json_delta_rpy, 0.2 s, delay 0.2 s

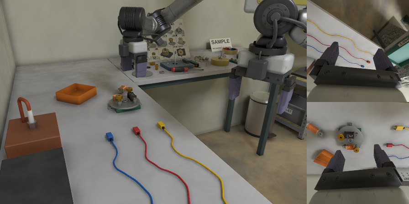R 394 -380 151, 0 0 -100, 18 98 0, 79. L 444 67 190, 0 0 -100, 0 100 0, 94. Base. Camera 958 225 396, -68 -61 -41, -67 74 1

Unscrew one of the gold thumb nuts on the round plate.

{"right": {"position": {"x": -8.7, "y": -18.7, "z": -20.9}, "rotation": {"roll": 0.1, "pitch": 0.1, "yaw": -7.9}, "grip": 0.43}}
